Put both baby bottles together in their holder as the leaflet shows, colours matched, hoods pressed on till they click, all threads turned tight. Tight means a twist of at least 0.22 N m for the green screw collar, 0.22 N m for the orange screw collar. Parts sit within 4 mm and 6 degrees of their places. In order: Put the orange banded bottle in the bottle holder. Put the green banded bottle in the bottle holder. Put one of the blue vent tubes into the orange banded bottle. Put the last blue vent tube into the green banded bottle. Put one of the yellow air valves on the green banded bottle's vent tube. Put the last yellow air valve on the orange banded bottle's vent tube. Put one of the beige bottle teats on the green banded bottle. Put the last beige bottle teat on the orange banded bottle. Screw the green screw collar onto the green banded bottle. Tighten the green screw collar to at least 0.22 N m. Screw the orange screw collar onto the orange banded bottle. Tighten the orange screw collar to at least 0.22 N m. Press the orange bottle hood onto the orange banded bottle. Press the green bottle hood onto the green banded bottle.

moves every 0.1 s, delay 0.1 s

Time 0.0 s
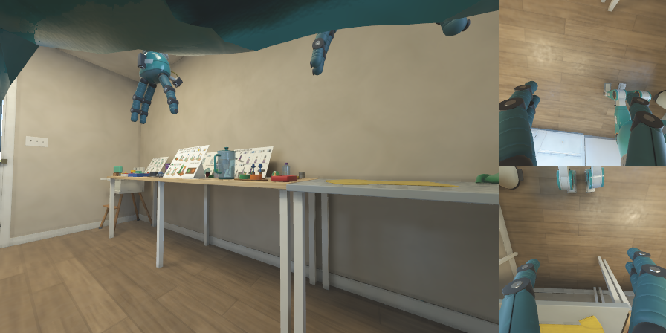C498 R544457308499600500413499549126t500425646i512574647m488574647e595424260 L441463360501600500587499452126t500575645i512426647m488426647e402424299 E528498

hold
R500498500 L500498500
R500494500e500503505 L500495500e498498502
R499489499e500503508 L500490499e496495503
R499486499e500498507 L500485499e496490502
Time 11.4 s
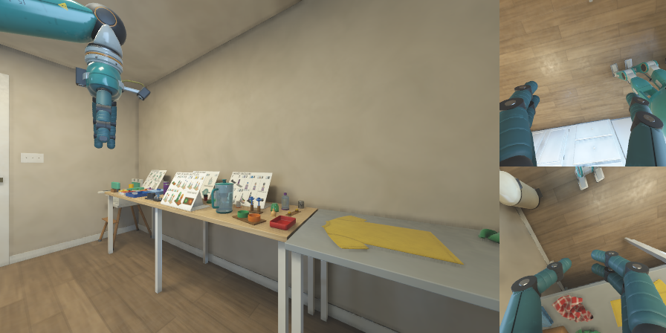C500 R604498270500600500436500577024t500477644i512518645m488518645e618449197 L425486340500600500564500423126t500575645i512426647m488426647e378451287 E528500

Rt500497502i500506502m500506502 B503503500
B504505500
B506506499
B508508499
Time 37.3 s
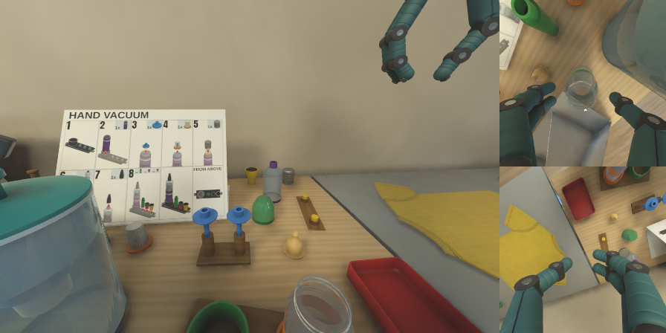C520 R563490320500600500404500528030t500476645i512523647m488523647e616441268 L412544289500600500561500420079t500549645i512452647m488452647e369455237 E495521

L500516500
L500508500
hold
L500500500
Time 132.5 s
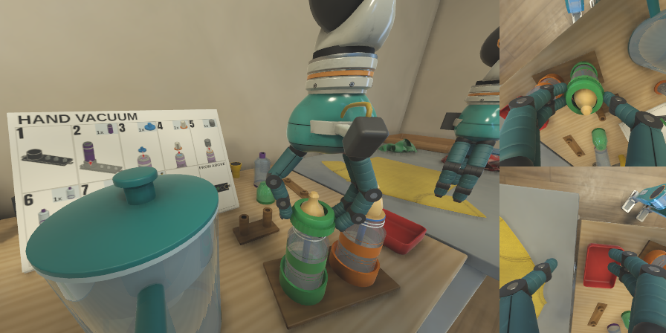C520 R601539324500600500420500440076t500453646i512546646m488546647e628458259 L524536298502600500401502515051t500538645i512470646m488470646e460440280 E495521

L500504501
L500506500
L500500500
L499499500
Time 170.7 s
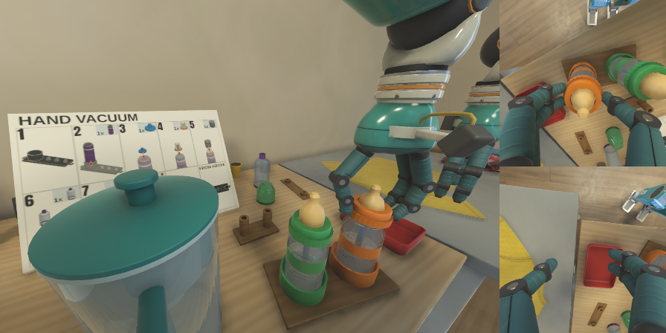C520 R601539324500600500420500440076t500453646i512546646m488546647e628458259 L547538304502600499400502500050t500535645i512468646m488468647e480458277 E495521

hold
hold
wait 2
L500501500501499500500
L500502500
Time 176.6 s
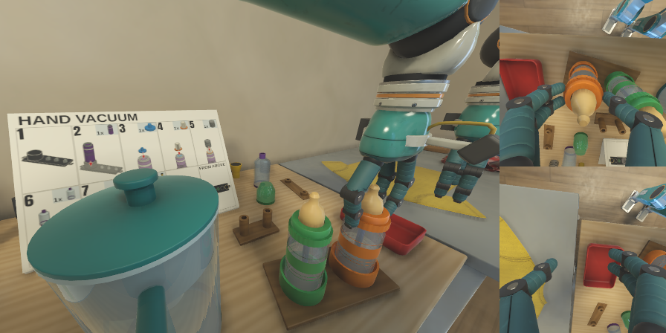C520 R601539324500600500420500440076t500453646i512546646m488546647e628458259 L547540304501600501412502452054t500538645i512466646m488466647e476469280 E495521

L499499500502449498500t500504500i500493500
L499500500501447498500t500502500
L500500500501448498500
L500500499501448499500
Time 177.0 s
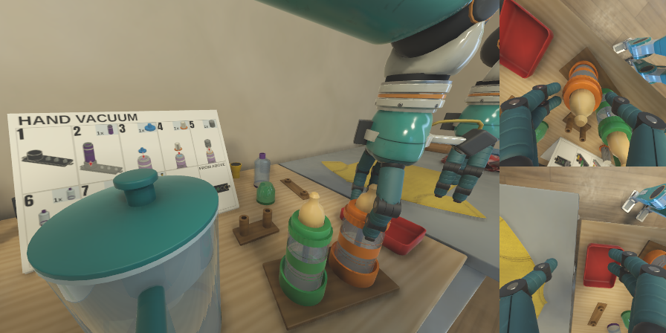C520 R601539324500600500420500440076t500453646i512546646m488546647e628458259 L546540304501600502465502406066t500542645i512460646m488459647e476469280 E495521

L500500499501447499500
L500500500501447499500
L500500499501448498500
L500500499502448498500
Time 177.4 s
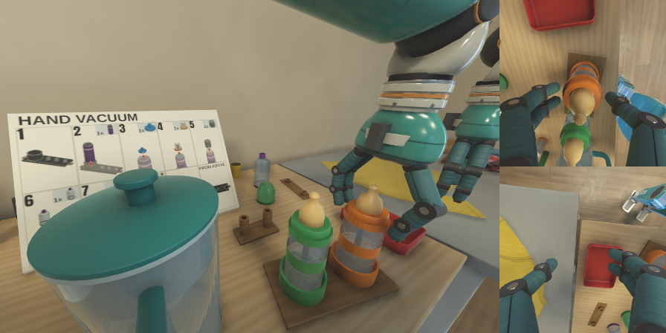C520 R601539324500600500420500440076t500453646i512546646m488546647e628458259 L546540304498600502543502410066t500542645i512459646m488459647e478468279 E495521

L500500499502447499500
L500500499501447499500
L500501499501448498500
L500500500501448498500
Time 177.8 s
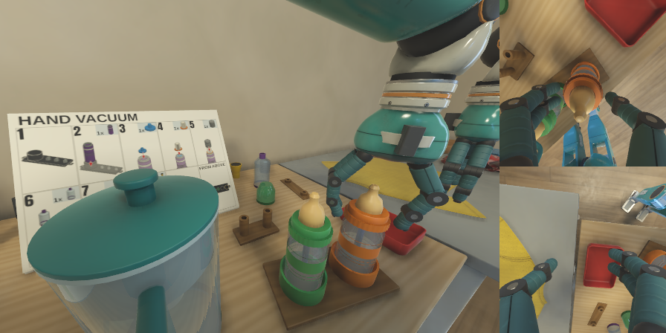C520 R601539324500600500420500440076t500453646i512546646m488546647e628458259 L546540304498600501595503468066t500542645i512459646m488459647e479467278 E495521

L501500500501448499500
L501500500501447499500
L501500499501447499500
L500500500501448499500
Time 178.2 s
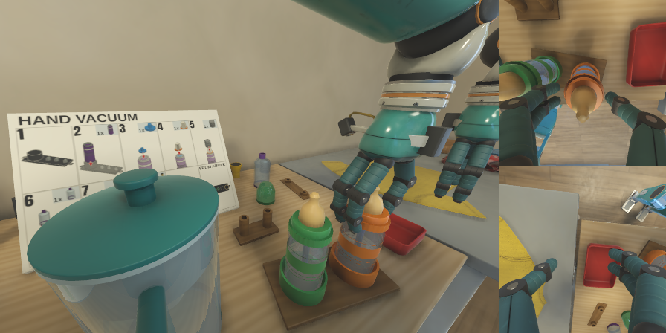C520 R601539324500600500420500440076t500453646i512546646m488546647e628458259 L547540303498600499589502546066t500542645i512459646m488459647e480467278 E495521

L500501500502448499500
L500500501502448498500
L501500501501448498500e500493499
L501500501501447499500
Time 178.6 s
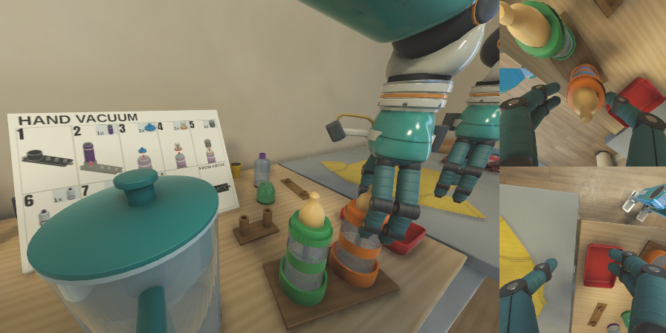C520 R601539324500600500420500440076t500453646i512546646m488546647e628458259 L547540303499600498530502596066t500542645i512459646m488459647e479465278 E495521

L501500500501447499500
L500500500501447498500
L500499501501448498500
L500500501501452499500
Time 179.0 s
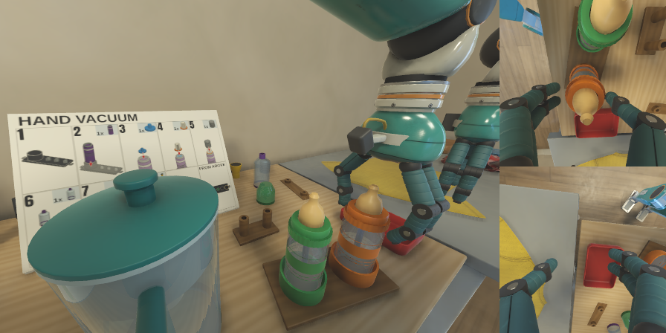C520 R601539324500600500420500440076t500453646i512546646m488546647e628458259 L547540304501600498451502587066t500542645i512459646m488459647e479463278 E495521

L500501500501470500500
L500500500500489500500
hold
hold
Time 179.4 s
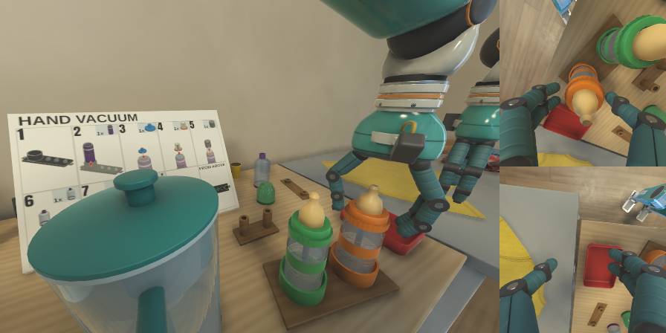C520 R601539324500600500420500440076t500453646i512546646m488546647e628458259 L547540304501600499417502556066t500542645i512459646m488459647e480461277 E495521

Lt500496500i500504500m500504499
Lt500495500i500505500m500505499
Lt500495500i500505500m500505500
Lt500495500i500505500m500505500
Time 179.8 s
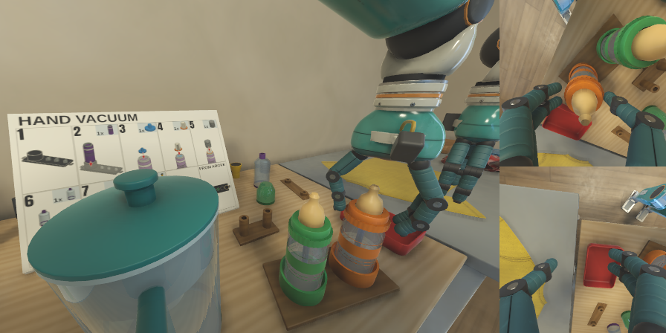C520 R601539324500600500420500440076t500453646i512546646m488546647e628458259 L547540304501600499417502556061t500540645i512461646m488461646e480461277 E495521

Lt500495500i500505500m500505500
Lt500495500i500505500m500505500
Lt500500501i500500501m500500501
Lt500487498i500509499m500509499
Lt500473492i500520495m500519495
Lt500464486i500528492m500528492
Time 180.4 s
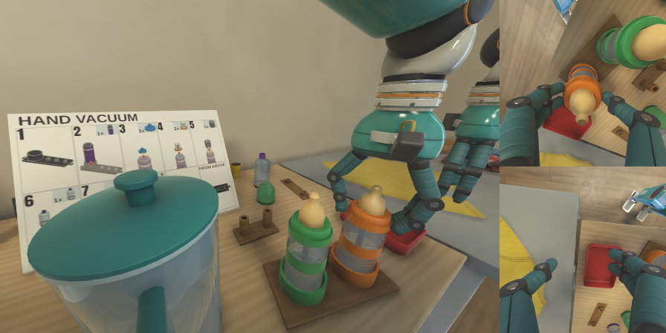C520 R601539324500600500420500440076t500453646i512546646m488546647e628458259 L547540304501600499417502556053t500536646i512466647m488466647e480461277 E495521

Li500527492m500527492
Lt500464486i500529491m500529491
Lt500465486
hold
hold
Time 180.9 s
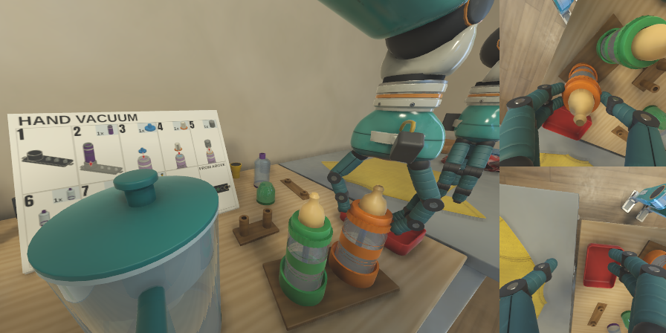C520 R601539324500600500420500440076t500453646i512546646m488546647e628458259 L547540304501600499417502556049t500533645i512467646m488467646e480461277 E495521

L500501500500510500500
L500504500500528500500
L500506500499539501500
L501506499499543502500
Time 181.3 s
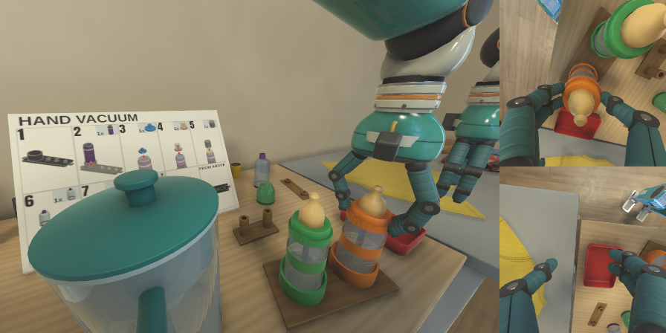C520 R601539324500600500420500440076t500453646i512546646m488546647e628458259 L547541304502600499435502576049t500533645i512467646m488467646e480462278 E495521

L501506498499544502500
L501506498499544502500
L501506498499544502500
L500505498499544502500
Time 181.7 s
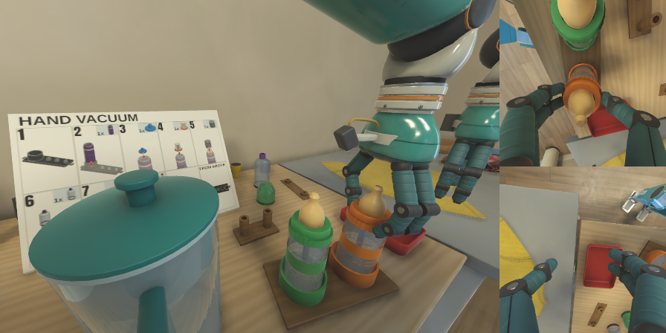C520 R601539324500600500420500440076t500453646i512546646m488546647e628458259 L548541304500600498487502599049t500533645i512467646m488467646e480464277 E495521

L500505498499543501500
L501505498499544501500
L500505498499544502500
L500505498499544502500
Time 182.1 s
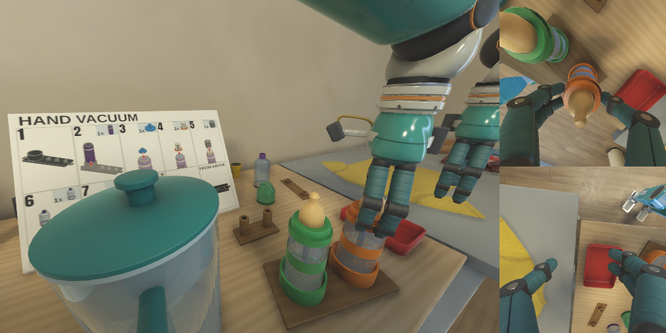C520 R601539324500600500420500440076t500453646i512546646m488546647e628458259 L548541304499600499557501582049t500533645i512467646m488467646e480466278 E495521

L500505498498544502500
L500506497498544502500
L500505497499544502500
L499505497499544502500
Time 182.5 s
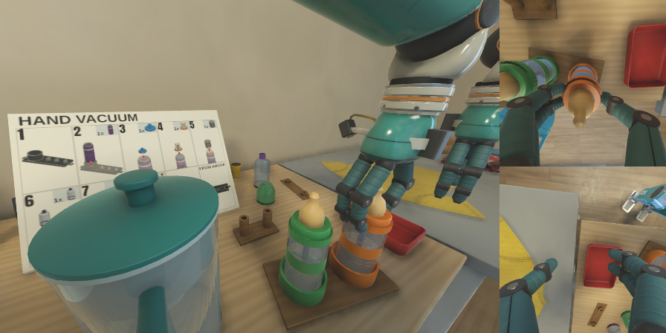C520 R601539324500600500420500440076t500453646i512546646m488546647e628458259 L548541304498600500596502530049t500533645i512467646m488467646e481467277 E495521

L499506498498544502500
L499506498498543502500
L499505498499543502500
L499505498499544502500
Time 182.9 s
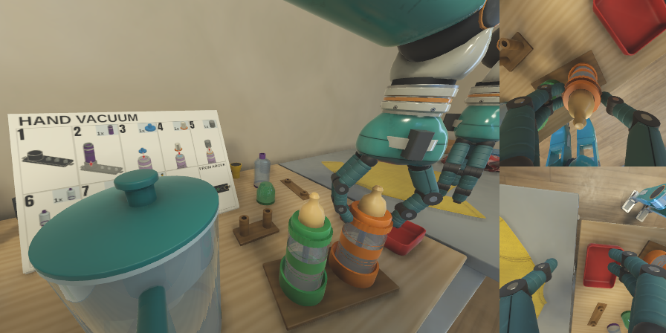C520 R601539324500600500420500440076t500453646i512546646m488546647e628458259 L548541304499600501594502465049t500533645i512467646m488467646e480468278 E495521

L499506499499544502500
L499505499499544502500
L498505499499544502500
L498506499499544502500
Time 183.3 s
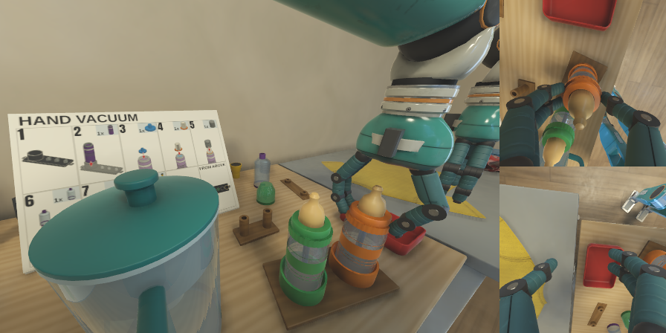C520 R601539324500600500420500440076t500453646i512546646m488546647e628458259 L547541304500600502552502415049t500533645i512467646m488467646e479468279 E495521

L499506499499544502500
L499505500499543502500
L499505500499543502500
L499506500499544502500
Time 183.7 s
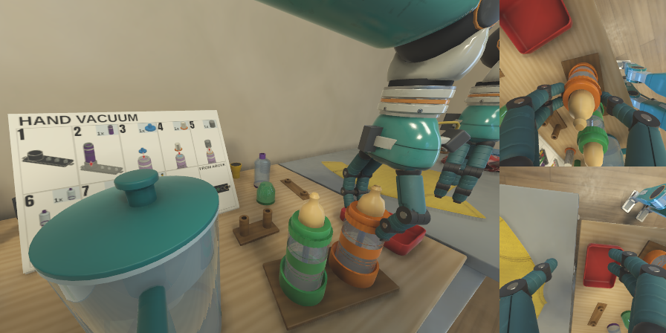C520 R601539324500600500420500440076t500453646i512546646m488546647e628458259 L547541304501600503498503400049t500533644i512467646m488467646e477469279 E495521

L499505500499544502500
L500505499499531501500
L500505499499514501500
hold
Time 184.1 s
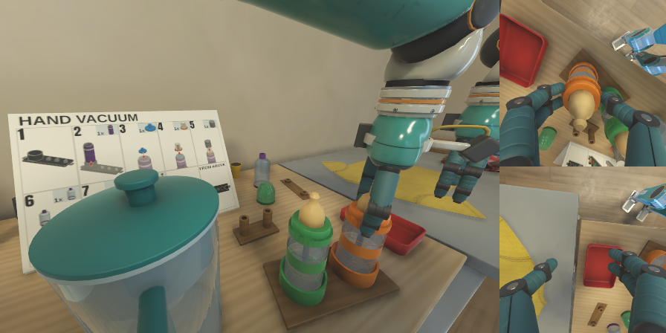C520 R601539324500600500420500440076t500453646i512546646m488546647e628458259 L547541304502600502442503418049t500533644i512467646m488467646e477469280 E495521

L501500500500499500500
hold
hold
hold
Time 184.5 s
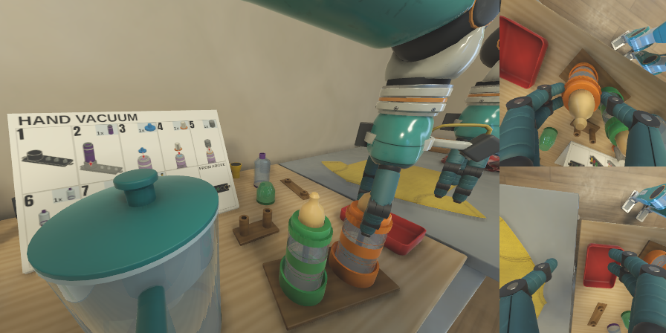C520 R601539324500600500420500440076t500453646i512546646m488546647e628458259 L547541304501600502442502418049t500533644i512467646m488467646e477469279 E495521

hold
L500502500500501500500
L500505500500505500500
L500507500500508500500
L500508500500510500500
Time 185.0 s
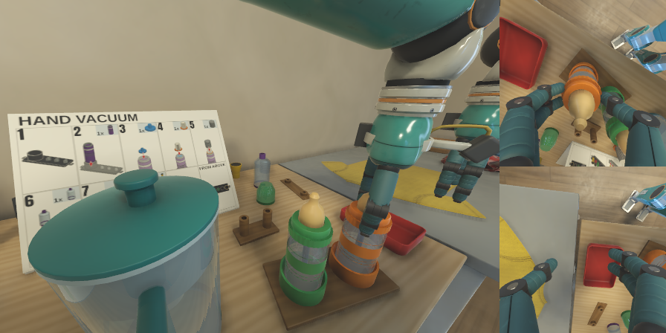C520 R601539324500600500420500440076t500453646i512546646m488546647e628458259 L547541304501600502440502420049t500533644i512467646m488467646e477470279 E495521

L501509500500510500500
L501510499500508500500
L501510499499506500500
L501500501500500500500
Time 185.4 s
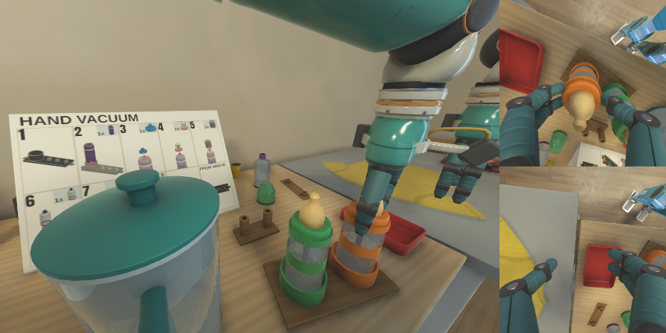C520 R601539324500600500420500440076t500453646i512546646m488546647e628458259 L547542305502600502431503428049t500533644i512467646m488467646e476470280 E495521

hold
hold
hold
hold
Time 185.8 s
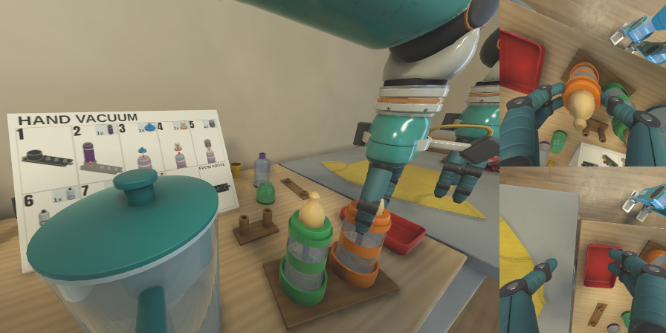C520 R601539324500600500420500440076t500453646i512546646m488546647e628458259 L547541304502600502431503427049t500533644i512467646m488467646e476470280 E495521

Lt500470490i500525494m500525494
Lt500487497i500511498m500511498
Lt500501500i500499500m500499500
Lt500502500i500498500m500498500
L500501500t500502500i500497500m500497500
R500501500 Lt500503500i500496500m500496500
Lt500510500i500490500m500489500
